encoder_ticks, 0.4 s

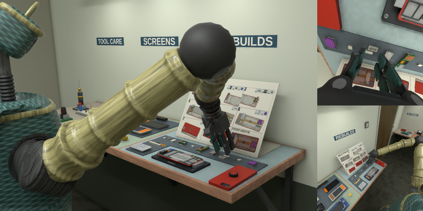R joints 148 46 31 120 -83 -51 58, 714 -273 48, 40 1 -91, -3 100 0, 36. Torso joints 442. Camera -222 -1063 494, 61 76 -23, 77 -63 -4
3731,2568,2404,3411,1104,1471,2706,36,442

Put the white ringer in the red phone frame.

3726,2565,2398,3414,1093,1480,2715,36,442
